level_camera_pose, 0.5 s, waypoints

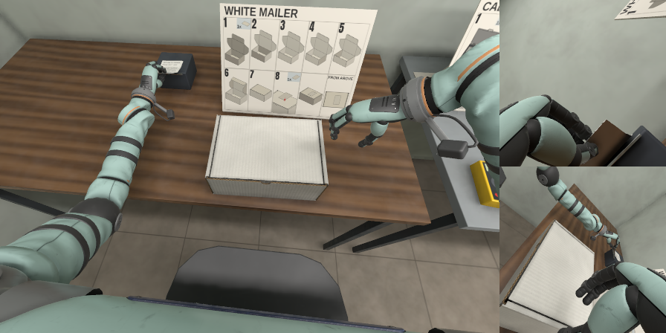R 194 351 251, 0 100 6, -91 -2 41, 40, tips 13 13 105, 18 66 106, 4 66 106. L -288 463 597, 9 50 86, -4 87 -50, 0, tips 13 -34 103, 18 -42 105, 3 -42 104. Base. Head 6 54. Camera 568, -1 88 47, 100 1 0
R549588313500600506409498541040t500500500i500500500m500500500 L428616399509550586496587450000t500500500i500500500m500500500 B500500500 E500500

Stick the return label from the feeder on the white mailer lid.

R549588313500600505409498541040t500499499 L427613397t500489496i499508496m500505498
